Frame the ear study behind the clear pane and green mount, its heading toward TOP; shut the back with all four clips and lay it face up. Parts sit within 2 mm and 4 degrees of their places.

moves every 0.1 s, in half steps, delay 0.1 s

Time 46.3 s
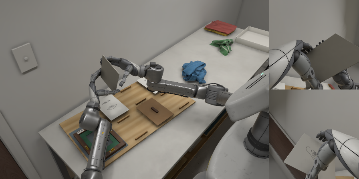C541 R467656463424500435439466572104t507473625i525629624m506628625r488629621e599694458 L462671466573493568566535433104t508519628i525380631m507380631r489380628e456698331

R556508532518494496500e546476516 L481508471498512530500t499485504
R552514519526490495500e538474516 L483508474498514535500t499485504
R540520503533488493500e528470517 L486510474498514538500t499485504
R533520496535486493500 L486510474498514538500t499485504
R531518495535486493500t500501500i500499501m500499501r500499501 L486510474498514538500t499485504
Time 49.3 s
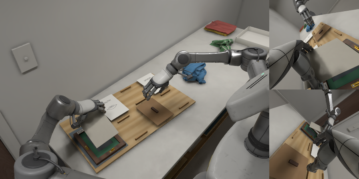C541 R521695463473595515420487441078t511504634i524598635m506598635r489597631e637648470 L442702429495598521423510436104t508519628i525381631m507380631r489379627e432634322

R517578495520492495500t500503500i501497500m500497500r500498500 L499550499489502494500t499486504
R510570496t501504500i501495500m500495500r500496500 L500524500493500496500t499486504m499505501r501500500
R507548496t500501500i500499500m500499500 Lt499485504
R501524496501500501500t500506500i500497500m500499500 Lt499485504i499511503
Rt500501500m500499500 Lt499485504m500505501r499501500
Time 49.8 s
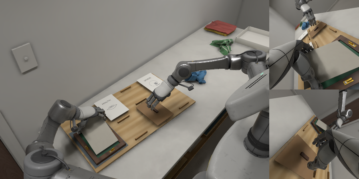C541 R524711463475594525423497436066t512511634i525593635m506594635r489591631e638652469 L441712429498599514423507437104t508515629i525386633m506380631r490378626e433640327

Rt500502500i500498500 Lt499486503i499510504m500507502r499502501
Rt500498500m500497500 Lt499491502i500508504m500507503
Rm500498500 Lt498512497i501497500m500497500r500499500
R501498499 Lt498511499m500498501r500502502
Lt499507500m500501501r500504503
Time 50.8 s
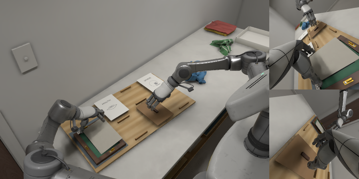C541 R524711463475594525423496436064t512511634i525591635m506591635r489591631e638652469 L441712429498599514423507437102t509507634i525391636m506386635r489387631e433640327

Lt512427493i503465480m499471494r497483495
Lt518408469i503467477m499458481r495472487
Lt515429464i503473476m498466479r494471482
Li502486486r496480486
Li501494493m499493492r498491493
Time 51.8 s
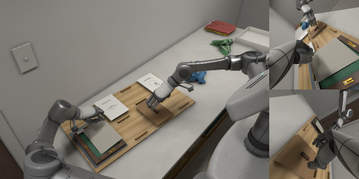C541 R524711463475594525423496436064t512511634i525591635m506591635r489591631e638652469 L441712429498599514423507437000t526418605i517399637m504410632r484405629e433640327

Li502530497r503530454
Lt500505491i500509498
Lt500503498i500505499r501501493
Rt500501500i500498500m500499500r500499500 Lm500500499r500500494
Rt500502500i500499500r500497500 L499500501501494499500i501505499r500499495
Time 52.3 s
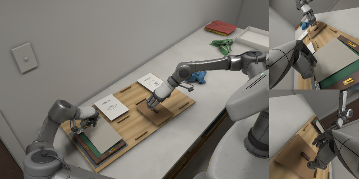C541 R524711463475594525423496436063t512511634i525591635m506591635r489591631e638652469 L441712429498599514423507437000t523450587i518444636m507453581r489457575e433640327

Rt500507500i500496500m500498500r500495500 L496502507503484497500
Rt500502500i500497500m500498500r500498500 L493504513503474494500t500501500i500502499
Rt501504500i500495500m500495500r500496500 L491506517504468493500
Rt501503500i500495500m500495500r500496500 L488506520506464492500
Rt501504500i500495500m500495500r500495500 L487506521506464492500
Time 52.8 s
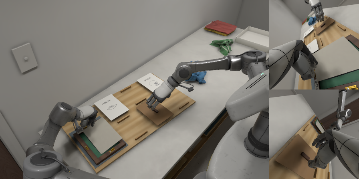C541 R524711463475594525423496436054t513516634i525585635m506587635r489586631e638652469 L440713432499599516437511423000t522453587i519451634m507453580r489456571e433641326

Rt501504500i500496500m500495500r500496500 L487506521506462492500i500498501
Ri500496500m500495500r500496500 L488508520506462492500
Rt501503500i500496500m500495500r500496500 L490508518506462492500
Rt501503500i500495500m500495500r500496500 L488508520507462493500
Rt501503500i500495500m500495500r500496500 L490506521506462494500
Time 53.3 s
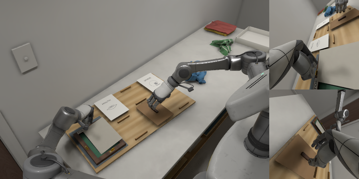C541 R524711463475594525423496436041t514522634i525578635m506579635r489579631e638652469 L436715438501598520467519407000t522453587i519449634m507453580r489456571e433642325

Rt501503500i500496500m500495500r500495500 L488508520504464493500
Rt501503500i500497500 L490508518504466493500
Rt501503500 L493512515506470494500
Rt501503500 L497518508504480496500
Rt500501500i500498500m500499500 L501526499
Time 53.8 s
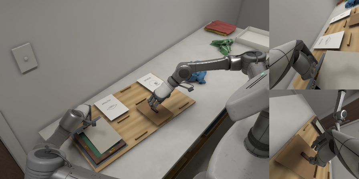C541 R524711463475594525423496436031t515526634i525573635m506573635r489573631e638652469 L434718444501597524497524403000t522453587i519449634m507453580r489456571e434640328

Rt500506499i500495499m500497499 L504526493
Rt500501500i500501500m501500500 L506516492
Rt500502500i500499500m501500500 L509506489
Rt500499501i500503501m500501501 L510500487
Ri500501500 L510498487
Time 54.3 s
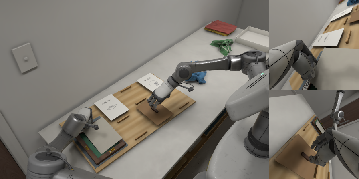C541 R524711463475594525423496436026t515529634i525571635m507572635r489573631e638652469 L435723443501597524499524403000t522453587i519449634m507453580r489456571e434643328

L507498487
hold
L501496496
L500480500
L504462501
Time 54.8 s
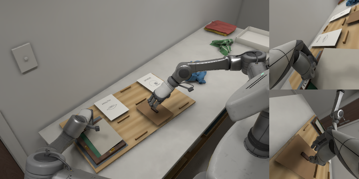C541 R524711463475594525423496436027t515529634i525572635m506572636r489573631e638652469 L436723441501597524499524403000t522453587i519449634m507453580r489456571e433642327

L531460495
L565468484
L592480474
L605488470
L608496467
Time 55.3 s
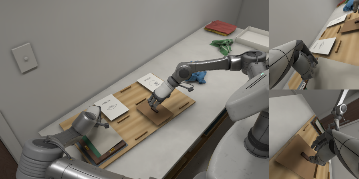C541 R524711463475594525423496436027t515529634i525572635m506572636r489573631e638652469 L450715438501597525499525403000t522453587i519449634m507453580r489456571e434628328

L601498469e526444541
L574508475e521468536
L543516486e512496527
L518516493e503510511
L506506497500500500500e501510507
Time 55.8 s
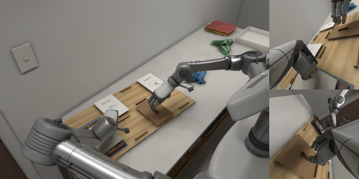C541 R524711463475594525423496436027t515529634i525572635m506572636r489573631e638652469 L469717432501597524499524403000t522453587i519449634m507453580r489456571e439617336

Le500508503
hold
hold
L500508497
L499520496
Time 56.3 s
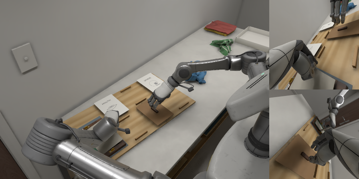C541 R524711463475594525423496436027t515529634i525572635m506572636r489573631e638652469 L469718432500597524499524403000t522453587i519449634m507453580r489456571e439618337

L494522494
L492518491
L489508491
L490504490
L489500491
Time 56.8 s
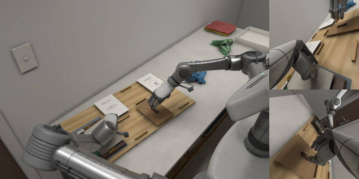C541 R524711463475594525423496436027t515529634i525572635m506572636r489573631e638652469 L468723431500597524499524403000t522453587i519449634m507453580r489456571e438623336

L490500493
L490500493
L490500493
L492500491
L492500491
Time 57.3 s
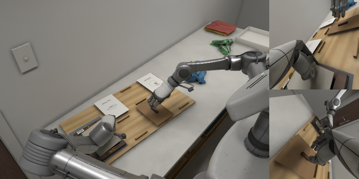C541 R524711463475594525423496436027t515529634i525572635m506572636r489573631e638652469 L465723430500597524499524403000t522453587i519449634m507453580r489456571e436624333

L492502491
L490502490
L490502490i499500500
L490502490
L492502491
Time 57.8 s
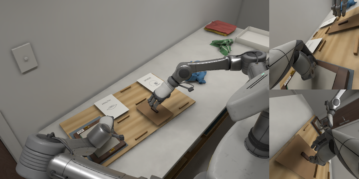C541 R524711463475594525423496436027t515529634i525572635m506572636r489573631e638652469 L463723428500597524499524403000t522453587i519448634m507453580r489456571e435625330

L492500491
L496500493499500501500
L497498494
L500490497
L497478497
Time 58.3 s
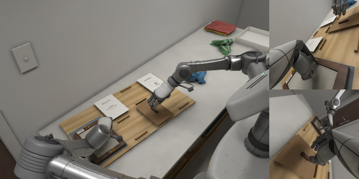C541 R524711463475594525423496436027t515529634i525572635m506572636r489573631e638652469 L461723427500597524499524403000t522453587i518448635m507453580r489456571e435625329

L496464499
L496456499
L499462499
L499470499
L499482499
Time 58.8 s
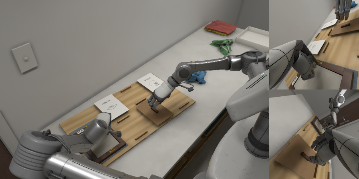C541 R524711463475594525423496436027t515529634i525572635m506572636r489573631e638652469 L461715427500597524499524403000t522453587i519448635m507453580r489456571e435618327

hold
hold
hold
R499502501496500496500 L483496494501502496500
R496508504489500489500 L463492488501506493500
R491514506482500481500 L437488484503510489500
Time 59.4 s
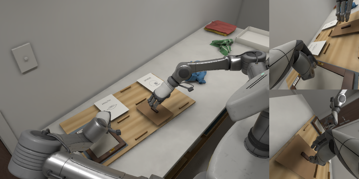C541 R524712463476594524423496436027t515529634i525572635m506572636r489573631e637652469 L460713427501597524498524403000t522453587i519448635m507453580r489456571e435618325

R489516508478500477500 L417486478503512486500
R490520510476500476500 L401484473503514483500
R490522510478498477500 L397482472504516482500
R493524507485498481500 L398480473506516483500
R496528504490500487500 L400480475506516483500e503574483
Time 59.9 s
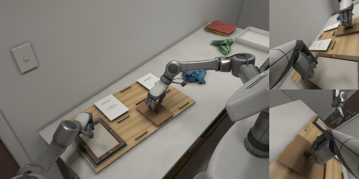C541 R522717465494600505423499436027t515529634i525572635m506572636r489573631e626657471 L439710422516596524491526404000t522453587i519448635m507453580r489456571e429639305

R500528500 L400482475504516482500e506560511
R501524499499500499500t500502500i500499500m500498500r500498500 L401484476503514480500e508542534
R501516499t501505500i500496500m500494500r500495500 L407484479503514483500
Rt501505500i500496500 L415484482503514486500
Rt501505500i500496500m500494500r500495500 L438486485503510489500
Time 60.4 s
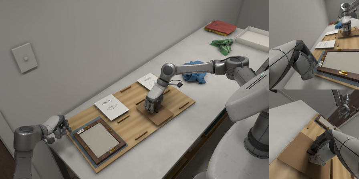C541 R522723465500600500423500436024t515530634i525571635m506570636r489571631e622661472 L413705416534591525482532407000t522453587i519448635m507453580r489456571e430651307

Rt501506500i500496500m500494500r500495500 L459490490501508493500
Rt501506499i500496500m500494499r500495500 L482494496
Rt501507499i500495500m500499499r500495500 L496498499
Rt501506499i500495500r500495500
Rt500501500i500495500r499495500
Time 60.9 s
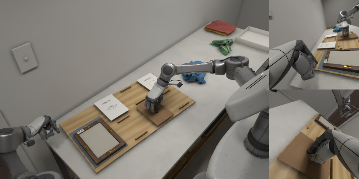C541 R522723465500600500423500436012t516535635i525564635m507563636r489563631e622660472 L403704414541588524479535409000t522452587i519448635m507453580r489456571e432655318

Rt500505498i499498499m500498499r500498499
R501498499t501513496i499495498m500496499r500497499
R501480499t502521493i498492496m500494498r500496498
R501460499t502521493i499490496r500497499
R501448499t502520493m499494498r500497499
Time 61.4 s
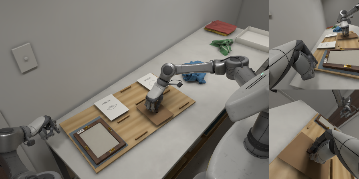C541 R522722465500600500423500436009t516537634i525563635m507562635r489561632e622660472 L403704414541588524479534409000t522452587i519448635m507453580r489456571e432655318

R501452499t502520493i498489496
R501470499t502520493i498489496
Rt502520493
Rt501520493
Rt501520493
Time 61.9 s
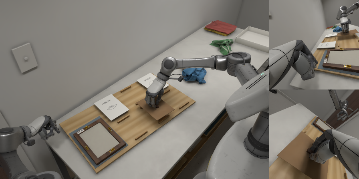C541 R522714465500600500423500436009t516537634i525562635m506562635r489560631e623656472 L403704414541588524479534409000t522452587i519448635m507453580r489456571e432655318

Rt501520493
Rt501520493
Rt501520493m500494497
Rt501520493 L506496497
Rt501520493
Rt501520493
Rt501520493
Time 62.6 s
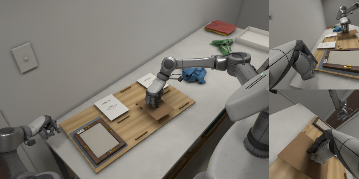C541 R522714466500600500423500436009t516537634i525562635m506562635r489560631e623656472 L404703414541588524479534409000t522452587i519448635m507453580r489456571e432655317

Rt501520493
R492496491501500501500t501520493
R476494481503500506500t501520493
R455492466506500511500t500520493
R434488453508500514500t500520493
R420486441510498518500t500520493
R410486437510498518500t500520493
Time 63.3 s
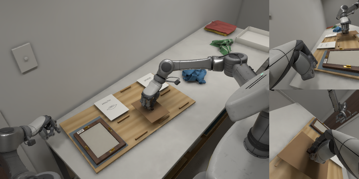C541 R513713460494600504423497436009t516537634i525562635m506562635r489560631e618657473 L404703414541588524479534408000t522452587i519448635m507453580r489456571e432655318

R410488434510498518500t500520493
R410490437508498517500t500519493
R412494438507498513500t500519493
R410498440504498507500t500519493
R410500440t500519493
